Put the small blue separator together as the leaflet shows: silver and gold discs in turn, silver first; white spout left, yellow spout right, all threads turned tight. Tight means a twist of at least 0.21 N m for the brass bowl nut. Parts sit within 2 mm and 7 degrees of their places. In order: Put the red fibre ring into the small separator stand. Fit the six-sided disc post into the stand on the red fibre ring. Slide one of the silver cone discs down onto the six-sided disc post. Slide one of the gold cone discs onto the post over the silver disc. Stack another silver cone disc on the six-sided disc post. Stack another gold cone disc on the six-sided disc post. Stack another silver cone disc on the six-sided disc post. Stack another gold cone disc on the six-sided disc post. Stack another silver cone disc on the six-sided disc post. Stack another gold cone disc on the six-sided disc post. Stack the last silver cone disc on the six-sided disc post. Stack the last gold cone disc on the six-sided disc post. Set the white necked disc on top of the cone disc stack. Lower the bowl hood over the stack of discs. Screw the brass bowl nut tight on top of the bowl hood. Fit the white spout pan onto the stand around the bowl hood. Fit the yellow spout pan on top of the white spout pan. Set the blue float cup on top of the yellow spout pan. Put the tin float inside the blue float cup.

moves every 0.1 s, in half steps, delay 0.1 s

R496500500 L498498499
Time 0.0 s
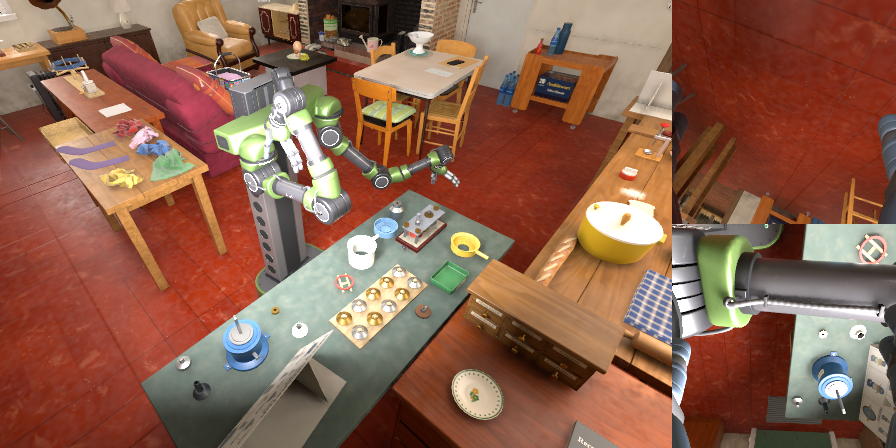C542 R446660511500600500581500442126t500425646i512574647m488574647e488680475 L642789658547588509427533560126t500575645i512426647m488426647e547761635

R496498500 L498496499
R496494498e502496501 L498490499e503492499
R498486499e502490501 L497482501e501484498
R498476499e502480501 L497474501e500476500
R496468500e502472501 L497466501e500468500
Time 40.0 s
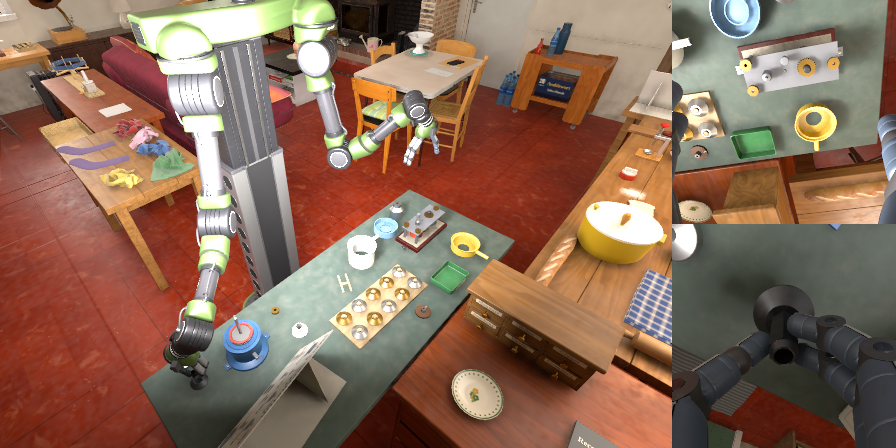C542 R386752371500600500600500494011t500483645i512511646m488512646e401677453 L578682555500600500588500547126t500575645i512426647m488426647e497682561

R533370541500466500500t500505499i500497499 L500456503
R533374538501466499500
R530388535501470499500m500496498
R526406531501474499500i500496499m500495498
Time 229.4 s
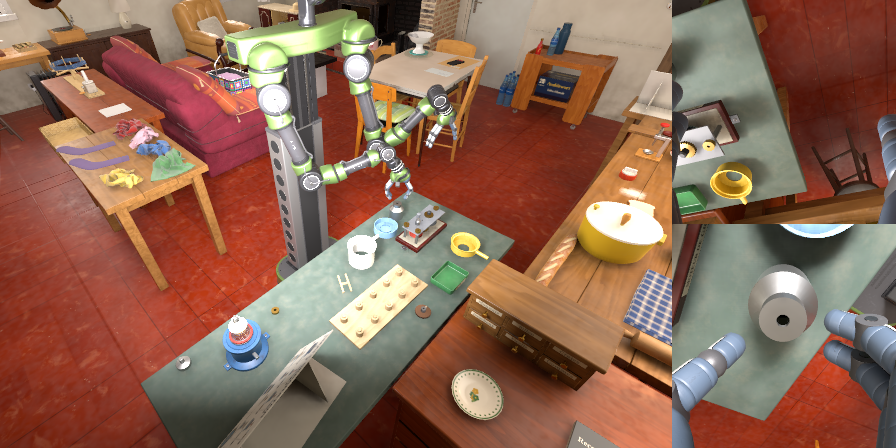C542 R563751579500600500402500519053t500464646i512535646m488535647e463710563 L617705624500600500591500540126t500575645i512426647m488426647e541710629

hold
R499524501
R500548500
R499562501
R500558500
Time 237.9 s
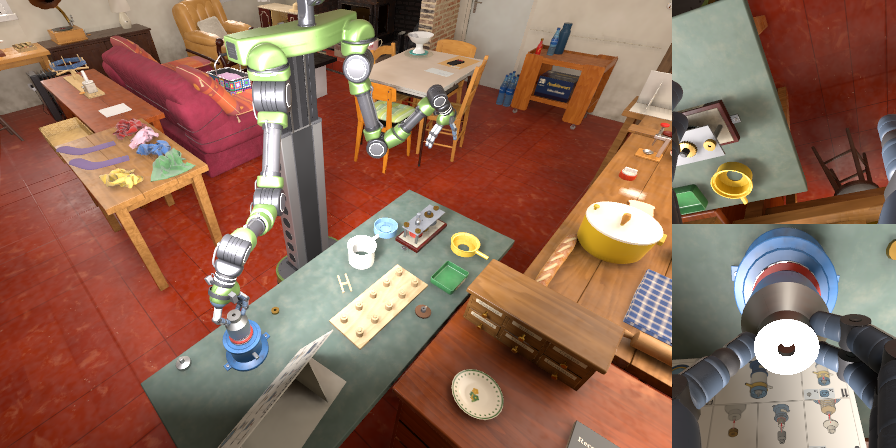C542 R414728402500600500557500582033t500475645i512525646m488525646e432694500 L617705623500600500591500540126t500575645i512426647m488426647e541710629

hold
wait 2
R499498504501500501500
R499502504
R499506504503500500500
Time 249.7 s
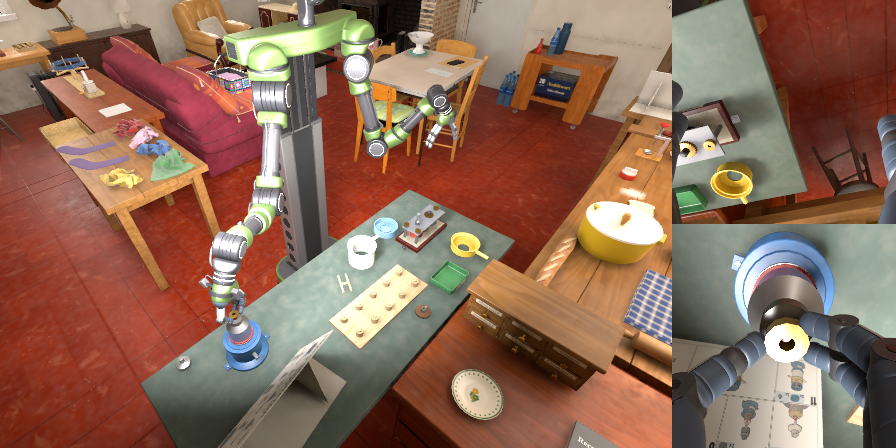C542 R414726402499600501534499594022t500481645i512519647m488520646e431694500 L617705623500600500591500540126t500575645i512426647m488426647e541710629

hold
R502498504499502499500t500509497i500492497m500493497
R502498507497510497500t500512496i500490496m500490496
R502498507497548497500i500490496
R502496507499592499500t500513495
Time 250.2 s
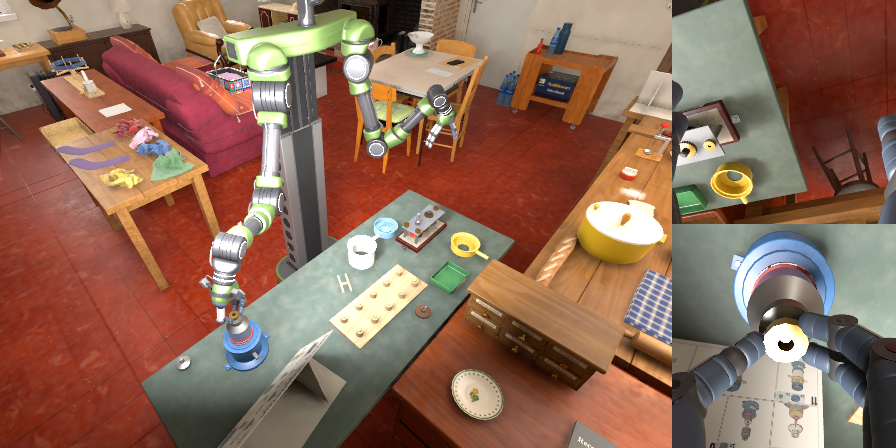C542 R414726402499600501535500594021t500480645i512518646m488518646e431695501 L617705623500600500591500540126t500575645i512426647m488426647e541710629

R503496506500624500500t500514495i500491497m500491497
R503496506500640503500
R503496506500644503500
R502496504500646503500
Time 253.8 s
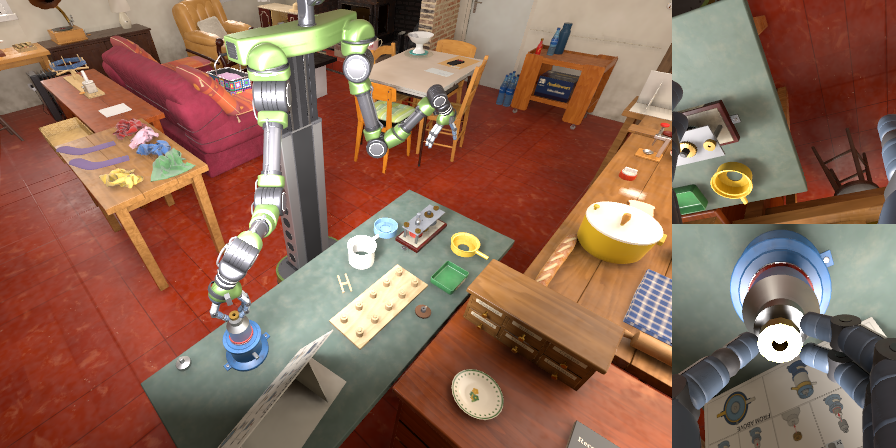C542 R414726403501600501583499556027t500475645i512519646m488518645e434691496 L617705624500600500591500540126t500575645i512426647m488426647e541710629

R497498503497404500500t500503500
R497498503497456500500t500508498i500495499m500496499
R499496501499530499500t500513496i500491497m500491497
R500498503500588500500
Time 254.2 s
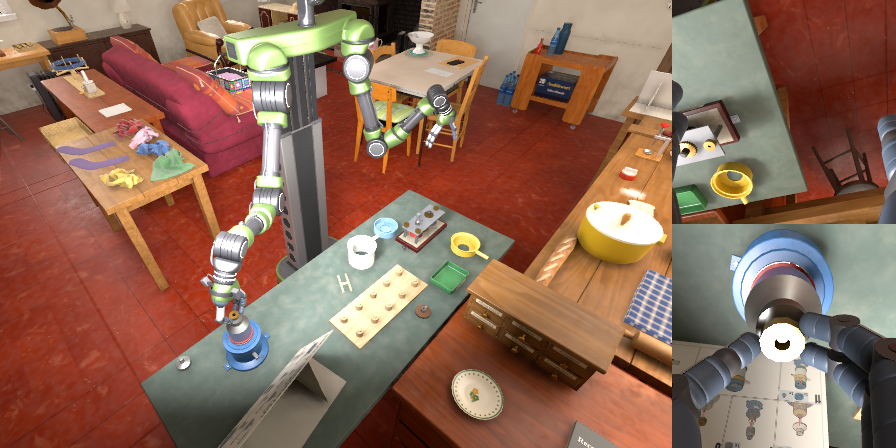C542 R414726403500600500537500593024t500477644i512518646m488517646e431695501 L617705624500600500591500540126t500575645i512426647m488426647e541710629

R501498501500626500500t500510497i500492498
R500496503499638501500t500511497i500491498m500493498
R500496503500644503500t500512496i500491497
R500496503500644503500m500493498
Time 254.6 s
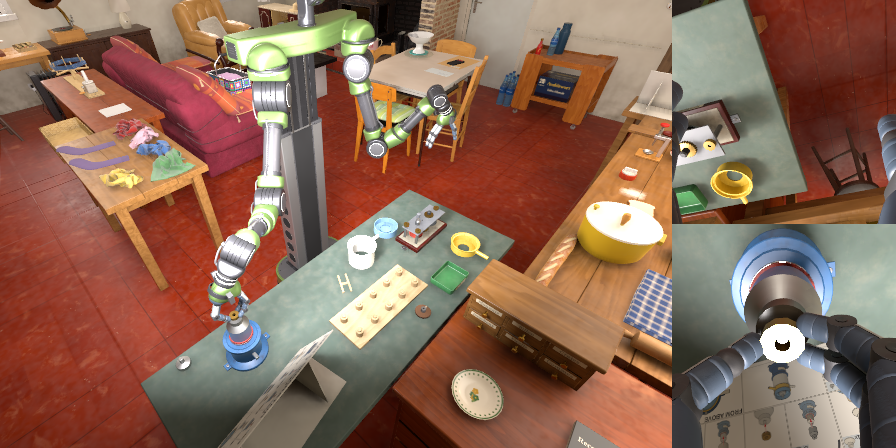C542 R414727403501600500582499558020t500479644i512517646m488515645e433691496 L617705623500600500591500540126t500575645i512426647m488426647e541710629

R500496503501644501500
R500496503501636501500t500509497i500493498m500495498
R500496506501596501500t500503499i500498499m500498499
R500496506501544501500t500499500i500501500m500501500
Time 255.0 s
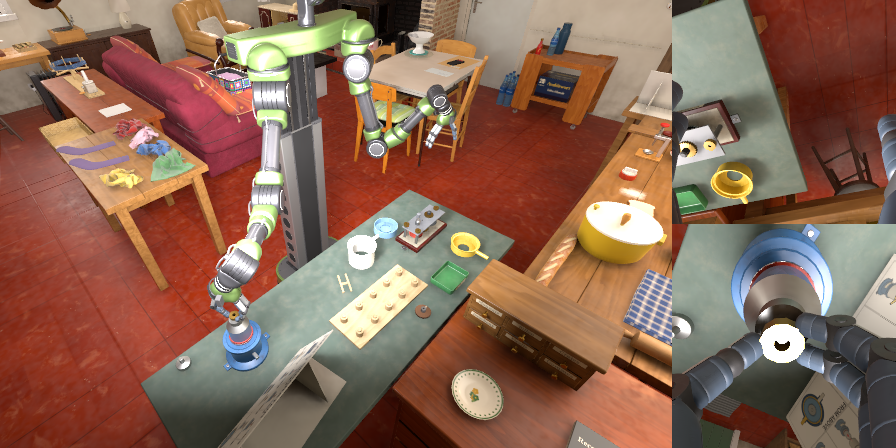C542 R414727402501600500598499479020t500479644i512516646m488515645e434680485 L617705623500600500592500540126t500575645i512426647m488426647e541710629

R502498504501472501500t500498500i500502500m500502500
R502498504500414500500
R500498506500376500500
R499496504500360500500
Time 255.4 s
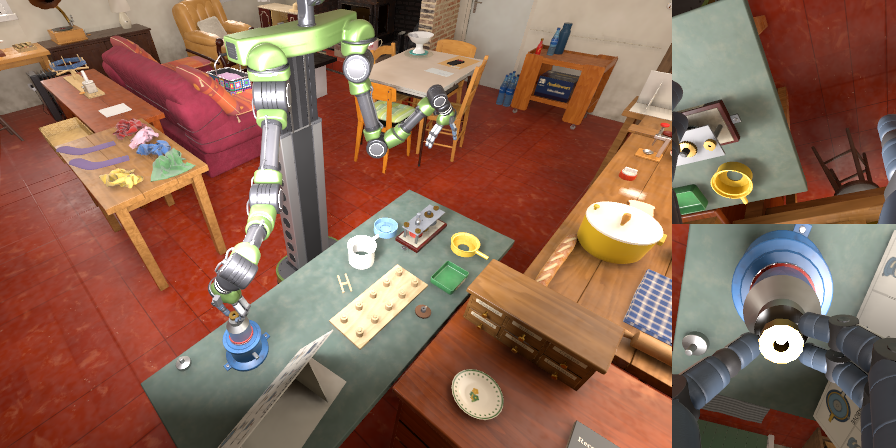C542 R414727402500600500597500477025t500476644i512518646m488517645e435679484 L617705623500600500591500540126t500575645i512426647m488426647e541710629

R497496503499358501500
R499498501499356501500
R497498503497358500500
R497498503497364500500
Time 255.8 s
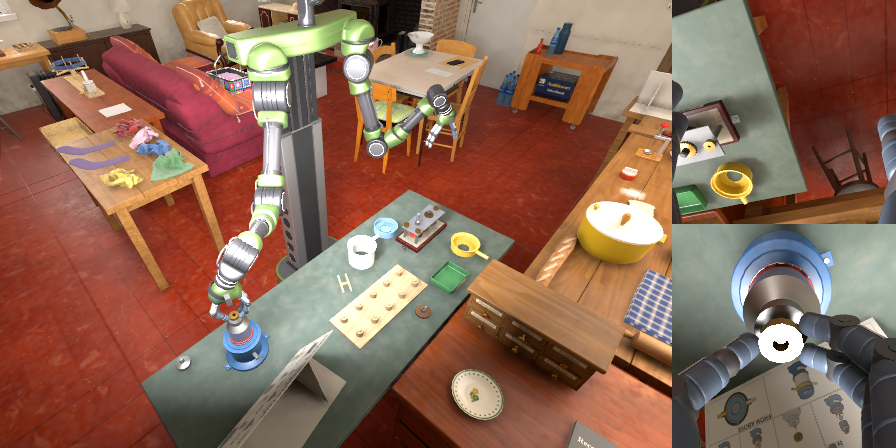C542 R414727403500600501583499555025t500476644i512519646m488517645e434691496 L617705624500600500591500540126t500575645i512426647m488426647e541710629

R497496503497404500500
R499496501497448500500
Rt500501500
Rt500503500
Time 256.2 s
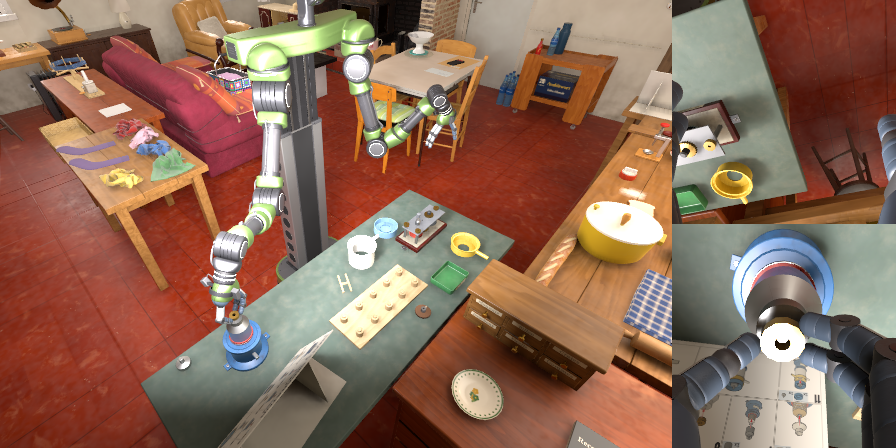C542 R414726403500600500538500593025t500476644i512519646m488517645e431695501 L617705624500600500591500540126t500575645i512426647m488426647e541710629

R500498503500500500500
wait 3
R499500504
Rt500502499
hold
hold
R499498504t500500501m500501501
R499498504500510500500t500505499i500495499m500496499
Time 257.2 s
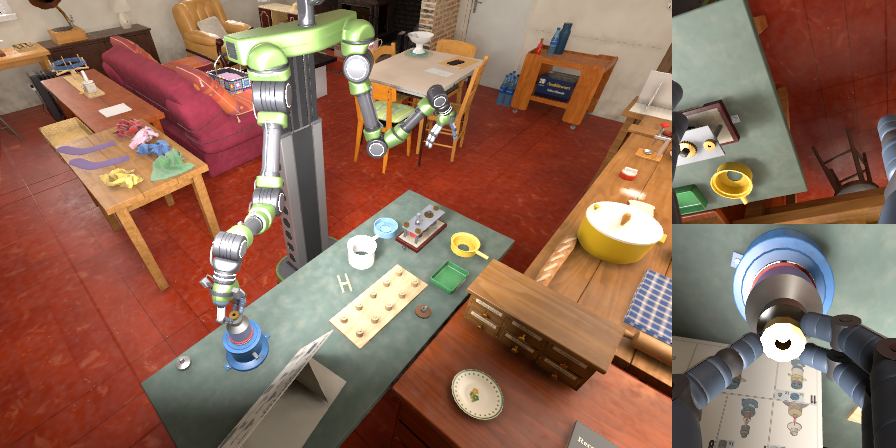C542 R414727403500600500534500594023t500478644i512519646m488517645e430695502 L617705623500600500591500540126t500575645i512426647m488426647e541710629

R499498504500548500500t500511497i500491498m500492498
R502498504500592500500t500513496i500491497m500491497
R502498504500624500500t500513495i500491497m500491497
R502498504500638500500t500514496
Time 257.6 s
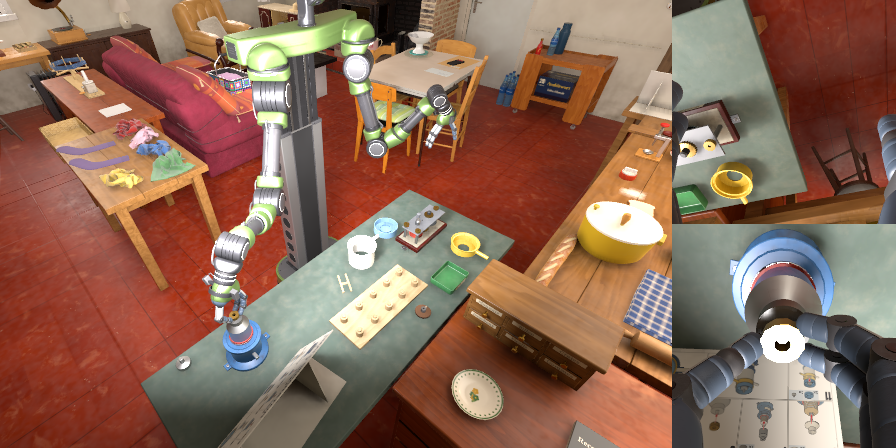C542 R414727403500600500547500589021t500479644i512517646m488515645e432694500 L617705624500600500591500540126t500575645i512426647m488426647e541710629

R502496504501644501500
R502496504501646501500
R502496504500646503500
R500496506500636503500t500510497i500494498m500494498
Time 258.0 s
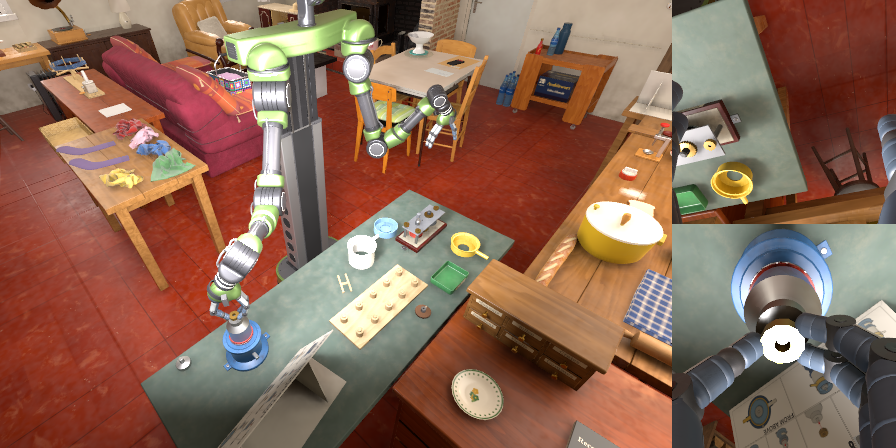C542 R414727403501600500595499530020t500479644i512516645m488515645e434687491 L617705623500600500591500540126t500575645i512426647m488426647e541710629

R500496506501596501500t500503499i500498499m500498499
R500496506501544501500t500499500i500501500m500501500
R502498504503472500500t500498500i500502500m500502500
R502498504500414500500t500498500
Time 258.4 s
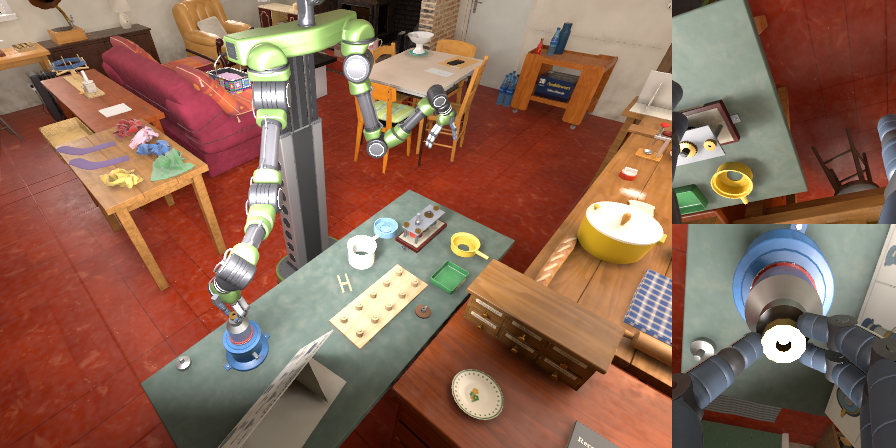C542 R414727403500600499592500460022t500478644i512517646m488517646e434677482 L617705623500600500591500540126t500575645i512426647m488426647e541710629

R502498504500376500500i500501500
R499496504500362500500t500499500
R499496504499358501500
R497498503499356501500
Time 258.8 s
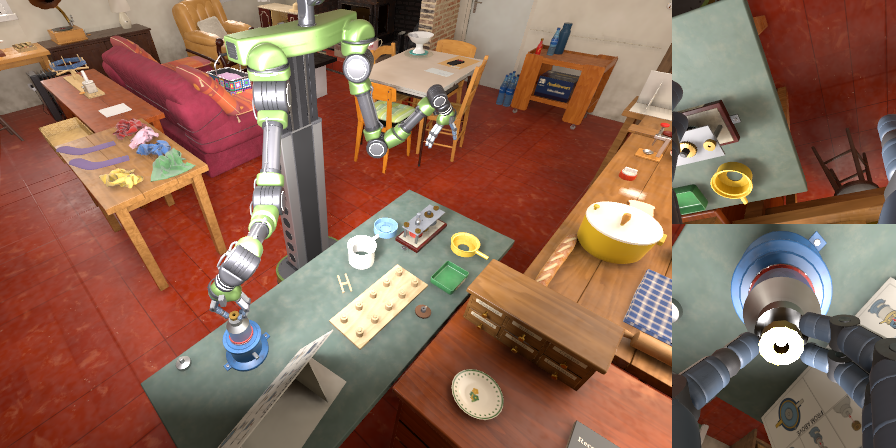C542 R414727403501600500600499507026t500475645i512519645m488518646e435686491 L617705624500600500591500540126t500575645i512426647m488426647e541710629

R499498504499356501500
R497498503497366500500t500499501i500499501m500500501
R499496501497406500500t500503500m500499500
R499498501497458500500t500508498i500495499m500495499
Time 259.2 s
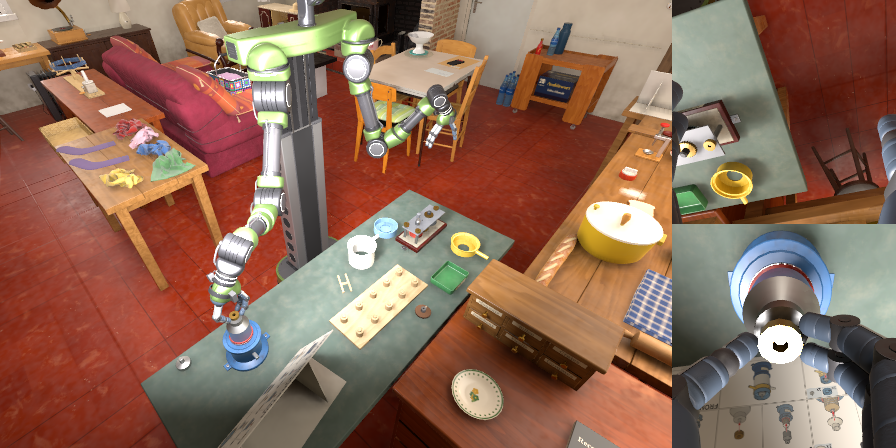C542 R414727403500600501554499584027t500474645i512519646m488518646e432694500 L617705624500600500591500540126t500575645i512426647m488426647e541710629

R500496503500528500500t500515496i500490497m500490497
R500500503500586500500t500512496i500491497
R500498503500624500500
R500498503499640501500t500513496i500491497m500492497
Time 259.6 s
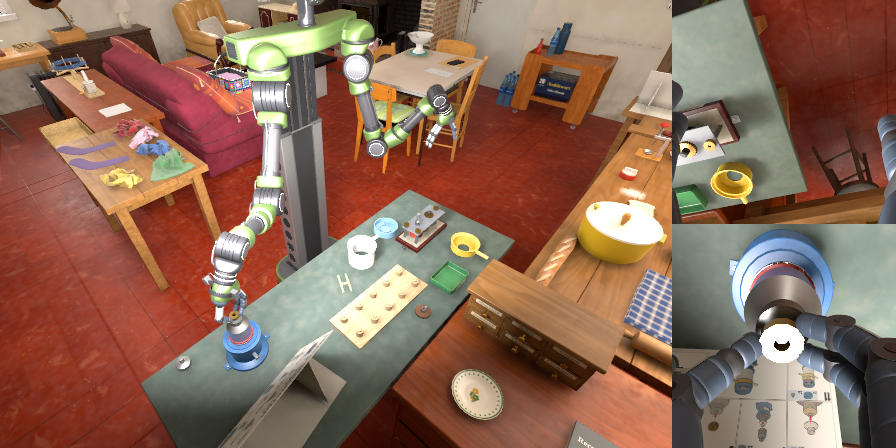C542 R414727403500600501553499585020t500478644i512516646m488515645e432694500 L617705623500600500591500540126t500575645i512426647m488426647e541710629

R500498503499646501500m500491497
R500498503500646503500
R499496504501646501500
R500496506501638501500t500510497i500493498m500493498
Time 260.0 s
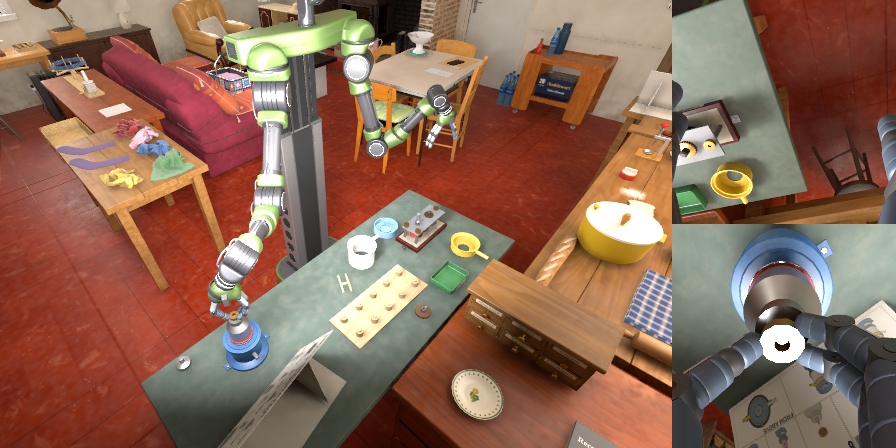C542 R414727403501600499598499520020t500479644i512516646m488515645e435687491 L617705623500600500591500540126t500575645i512426647m488426647e541710629

R500496506501598501500t500503499i500498499m500498499
R500496506503544503500t500499500i500501500m500501500
R500498506501470501500t500498500i500502500m500502500
R500498506500412500500t500498500i500502500m500502500
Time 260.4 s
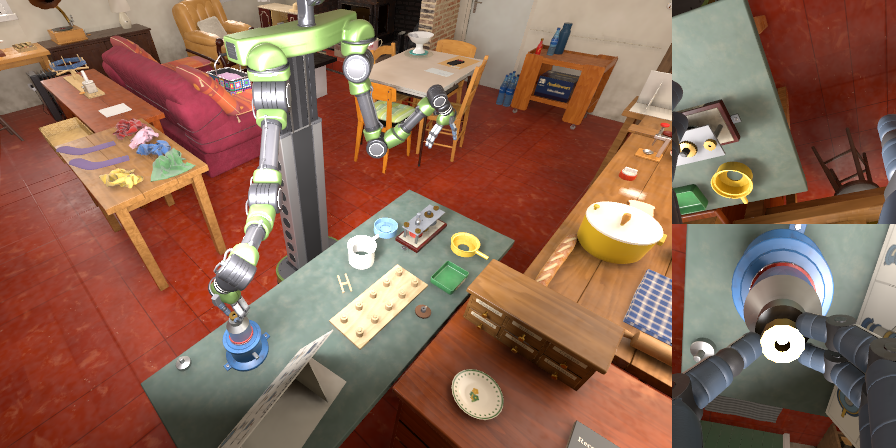C542 R414727402500600499592499461021t500478644i512516646m488515646e434676482 L616705623500600500591500540126t500575645i512426647m488426647e541710629

R500498506500376500500
R499496504500362500500t500499500
R497496503499358501500
R499498501499356501500
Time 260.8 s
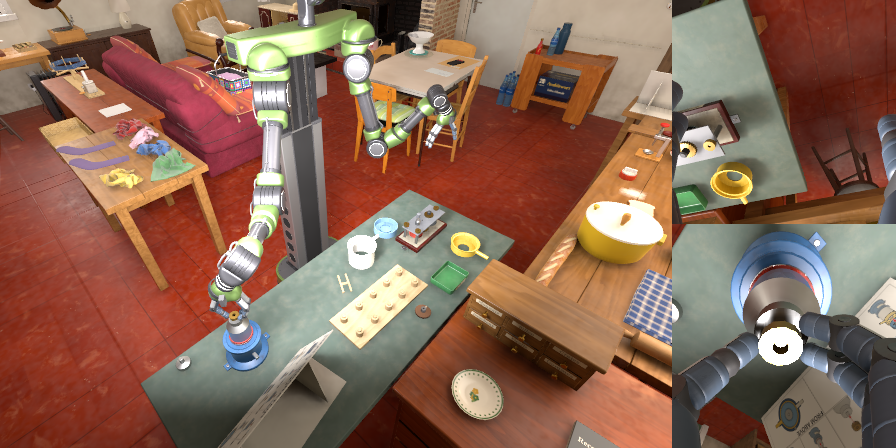C542 R414727403501600501599499517027t500475645i512519646m488518646e435686491 L617705624500600500591500540126t500575645i512426647m488426647e541710629

R497498503499356501500
R497496503497364500500t500502501i500499501m500500501
R497496503497404500500t500502500i500499500m500499500
R499498501497458500500t500508498i500494498m500495498
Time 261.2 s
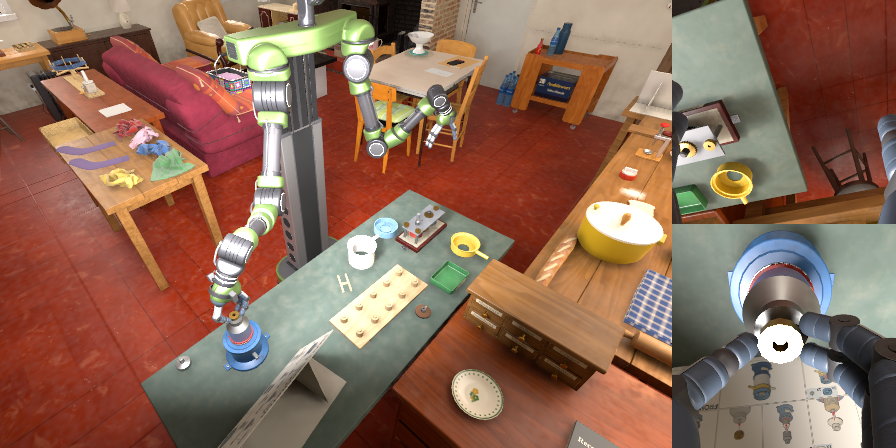C542 R414727403500600501554499584027t500475645i512519646m488518646e432694500 L617705624500600500591500540126t500575645i512426647m488426647e541710629

R500498503500530500500t500514496i500489497m500490497
R500500503500588500500t500514496i500489497m500489497
R500498503500626500500t500513496i500490497
R500498503499640501500
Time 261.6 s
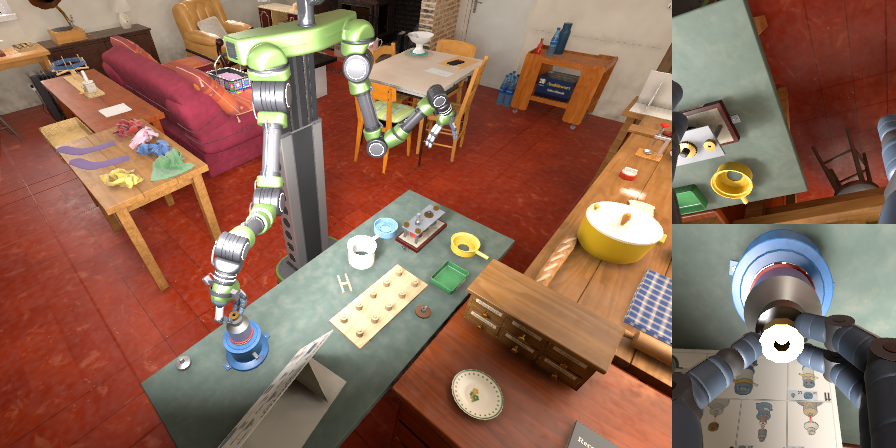C542 R414727403500600501553499585020t500478645i512515646m488514645e432694500 L617705624500600500591500540126t500575645i512426647m488426647e541710629

R500498503499644501500
R500498503500644503500
R500498503501644501500
R499498504501636501500t500510497i500493498m500493498
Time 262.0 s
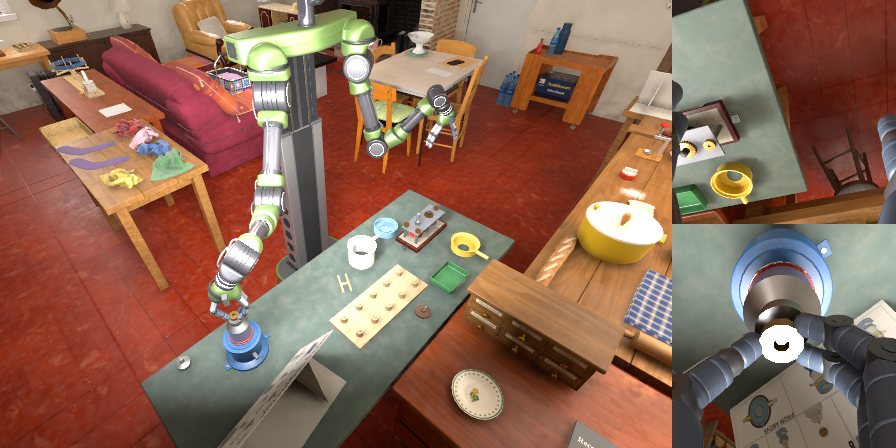C542 R414727403501600500598499520020t500478645i512515646m488514646e435687491 L617705623500600500591500540126t500575645i512426647m488426647e541710629

R499496504501596501500t500503499i500498499m500498499
R497498506501544501500t500499500i500501500m500501500
R500498506501470501500t500498500i500502500m500502500
R500498506500412500500t500497500i500502500m500502500
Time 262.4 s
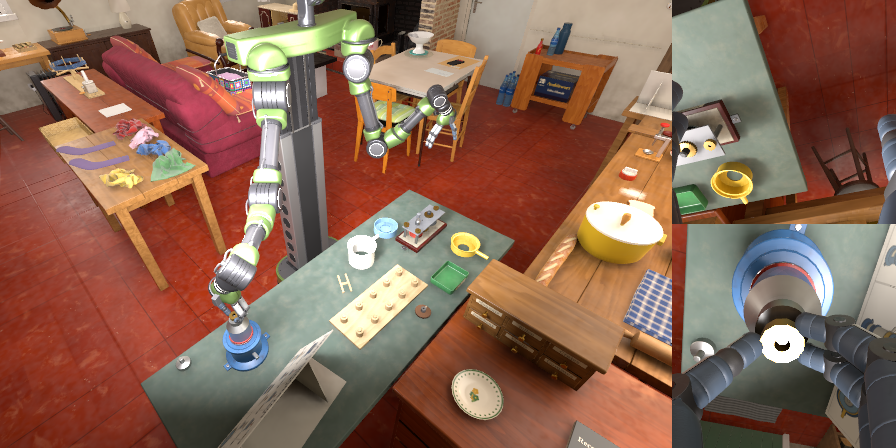C542 R414727402500600500592500460022t500477645i512516646m488516646e434676482 L617705623500600500591500540126t500575645i512426647m488426647e541710629

R500498506500376500500
R499496504500360500500
R497496503499358501500i500501500
R499498501497356500500
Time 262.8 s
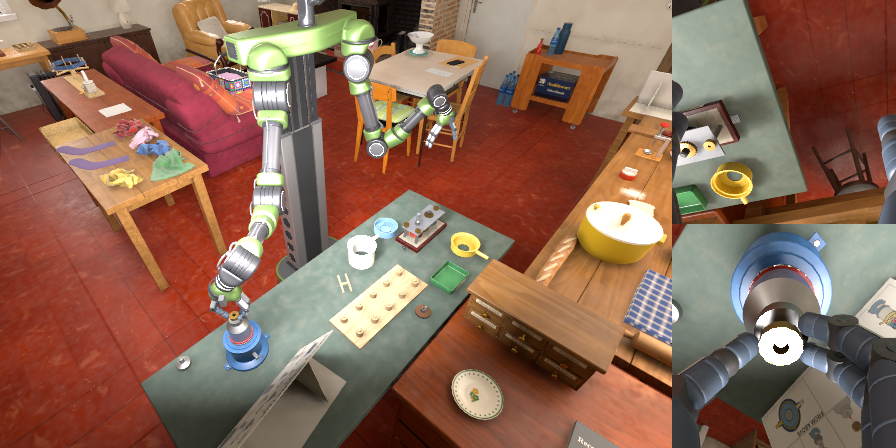C542 R414727403501600501599499517027t500474645i512518646m488518646e435686491 L617705624500600500591500540126t500575645i512426647m488426647e541710629

R499498501497358500500i500503500m500503500
R497496503497364500500t500502500i500504500m500504500
R497496503496404502500i500503500
R497496503497448500500
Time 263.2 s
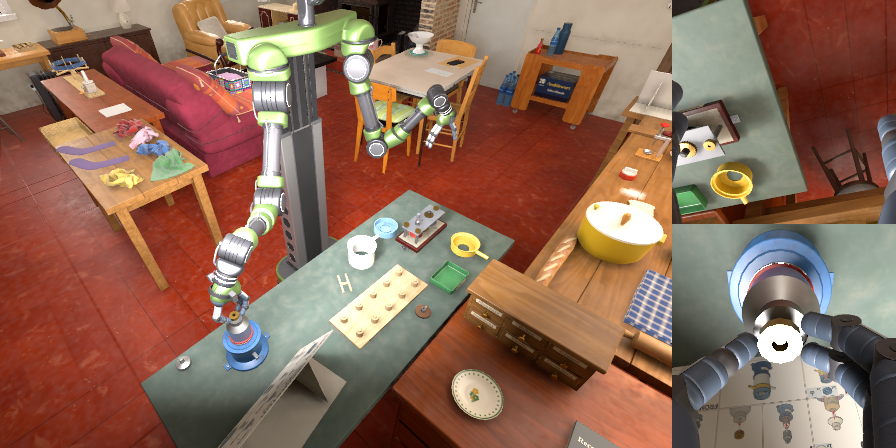C542 R414727403501600501554499584029t500474645i512520646m488520646e432694500 L617705624500600500591500540126t500575645i512426647m488426647e541710629

hold
R499498501500496500500
hold
hold
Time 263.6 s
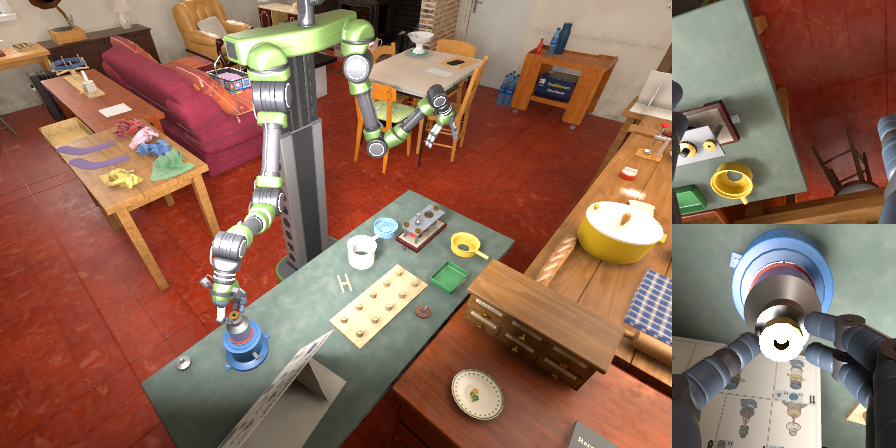C542 R414727403500600500534500594029t500476645i512522646m488521646e430695502 L617705624500600500591500540126t500575645i512426647m488426647e541710629

Rt500503501i500496501m500497501
R500498503500510500500
R500500503500548500500t500504500
R502500504500592500500t500502499i500499499m500499499
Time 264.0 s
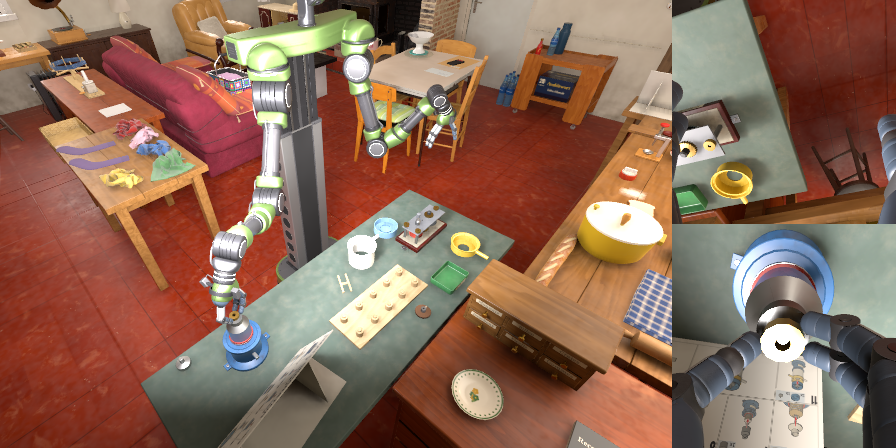C542 R414727403500600500537500593025t500477646i512519647m488519647e430695502 L617705624500600500591500540126t500575645i512426647m488426647e541710629

R502500504500626500500t500507497i500496498m500496498
R500496503500640500500t500511496i500494497m500493497
R500496503501644501500t500513495i500492497m500492497
R500496503500644503500t500513495
